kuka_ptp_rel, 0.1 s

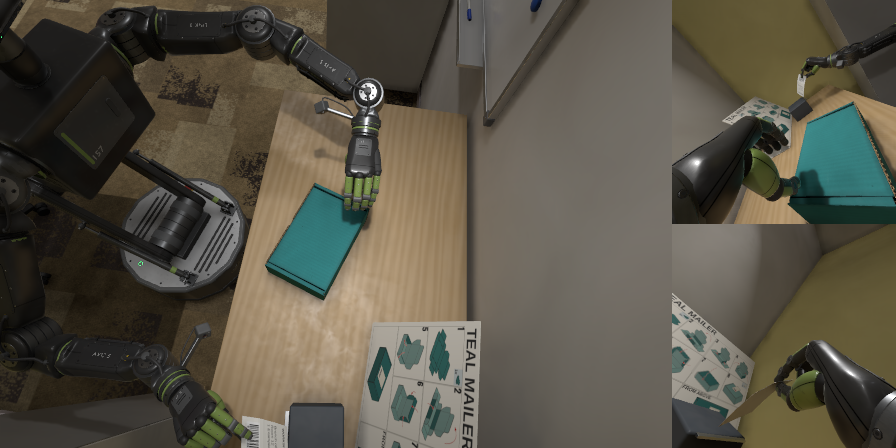R joints 33 50 -26 90 -56 -30 103, 667 -424 977, 94 -22 -27, 26 -5 96, 0, tips 14 43 122, 22 50 123, 7 45 63, -10 43 56, -22 42 51. L joints 98 23 -110 39 -7 60 99, 668 88 943, 14 -47 -87, -26 83 -49, 50, tips 15 -14 124, 21 -79 125, 4 -80 125, -12 -80 121, -28 -82 109. Torso joints 289. Base. Camera 747 -278 1689, -11 36 -93, 93 38 4

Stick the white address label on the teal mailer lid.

R: PTP_REL {A1 0.16, A2 -1.78, A3 -1.04, A4 2.39, A5 1.35, A6 -4.15, A7 -4.40}
R: SET_thumb({thumb_x 1.1, thumb_y 0.3, thumb_z 0.0})
L: GRIP(50.1)
